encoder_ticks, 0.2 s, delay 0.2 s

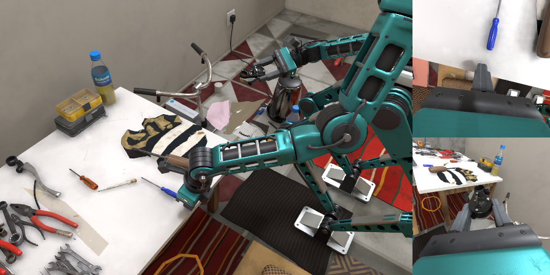R joints -4 0 -13 70 -82 36 -134, 432 -4 100, 62 75 -24, 77 -52 38, 48. L joints 0 27 25 60 32 -62 147, 335 540 16, 22 2 -98, 9 -100 0, 0. Torso joints 21. Camera 15 894 771, 41 -56 -72, -81 -58 -1
2004,2049,1898,2848,1117,2461,522,48,2047,2351,2334,2728,2415,1337,3723,0,21

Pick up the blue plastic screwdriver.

2004,2049,1898,2849,1118,2462,521,38,2046,2353,2335,2751,2412,1317,3735,36,21
